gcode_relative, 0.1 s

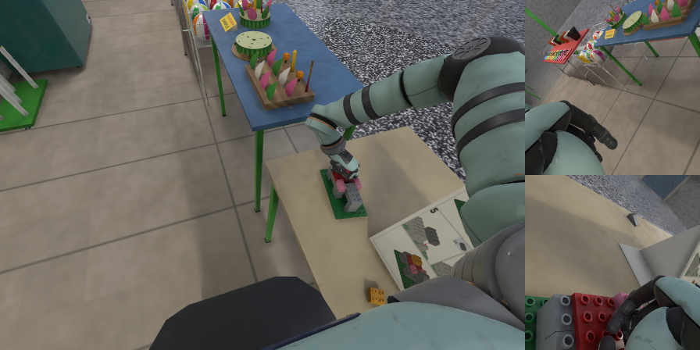R 400 -374 49, 0 -4 -100, -81 -59 3, 0, tips 15 29 89, 16 47 90, 6 37 55. L 332 396 409, 0 0 -100, -96 29 0, 28, tips 13 -11 104, 13 -67 105, 5 -37 62. Base. Camera 113 -21 606, 53 -19 -83, -29 -96 3

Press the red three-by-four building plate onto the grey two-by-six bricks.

T1 G91 G1 X-0.2 Y0.3 Z0.3 A0.0 B0.0 C0.0 S0.5
T2 G91 G1 X-0.3 Y0.5 Z-0.1 A0.0 B0.0 C0.0 S28.0
